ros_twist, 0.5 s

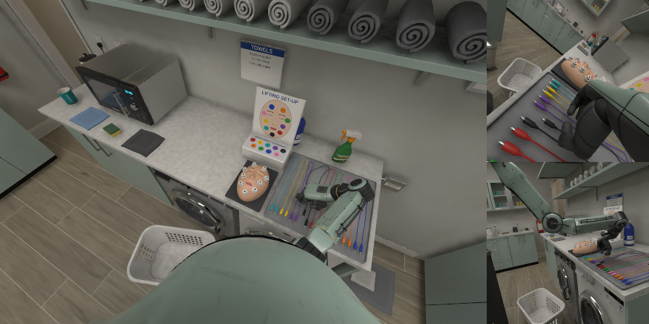R 536 -242 57, 5 3 -100, 38 92 4, 7, tips 22 38 129, 24 75 131, 8 52 89, -13 48 80. Base. Camera 104 8 909, 60 7 -80, 11 -99 0

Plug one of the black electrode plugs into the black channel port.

twist: {linear: {x: -0.029, y: 0.004, z: -0.084}, angular: {x: -0.01, y: 0.00, z: 0.07}}
gripper: {position: 0.007}
thumb: {thumb_x: 0.000, thumb_y: 0.000, thumb_z: 0.000}
index: {index_x: 0.000, index_y: 0.000, index_z: 0.000}
middle: {middle_x: 0.000, middle_y: 0.000, middle_z: 0.000}
ring: {ring_x: 0.000, ring_y: 0.000, ring_z: 0.000}
cmd_vel: {linear: {x: 0.000, y: 0.000}, angular: {z: 0.000}}
